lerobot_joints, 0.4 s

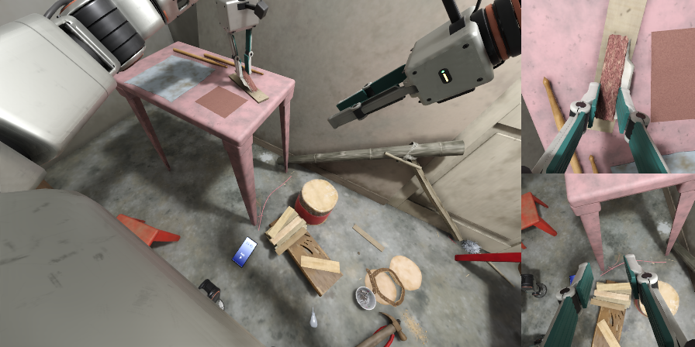R joints 127 18 -58 94 122 -102 -165, 678 51 808, 0 59 -81, 100 0 0, 42. L joints 134 36 -64 53 125 -135 -47, 832 416 724, -1 -3 -100, -93 38 0, 23. Torso joints 15. Camera 342 37 1039, 45 28 -85, 53 -85 0
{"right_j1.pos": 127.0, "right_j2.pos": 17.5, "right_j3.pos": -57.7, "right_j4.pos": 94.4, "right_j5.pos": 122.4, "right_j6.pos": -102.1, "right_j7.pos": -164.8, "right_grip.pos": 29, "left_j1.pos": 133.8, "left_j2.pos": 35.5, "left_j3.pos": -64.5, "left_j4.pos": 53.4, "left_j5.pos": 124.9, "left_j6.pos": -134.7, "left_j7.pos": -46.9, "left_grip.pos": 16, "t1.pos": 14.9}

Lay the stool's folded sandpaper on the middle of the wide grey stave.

{"right_j1.pos": 126.9, "right_j2.pos": 17.5, "right_j3.pos": -57.7, "right_j4.pos": 94.4, "right_j5.pos": 122.4, "right_j6.pos": -102.1, "right_j7.pos": -164.8, "right_grip.pos": 29, "left_j1.pos": 130.8, "left_j2.pos": 35.9, "left_j3.pos": -63.5, "left_j4.pos": 54.7, "left_j5.pos": 121.3, "left_j6.pos": -131.3, "left_j7.pos": -49.1, "left_grip.pos": 14, "t1.pos": 15.0}
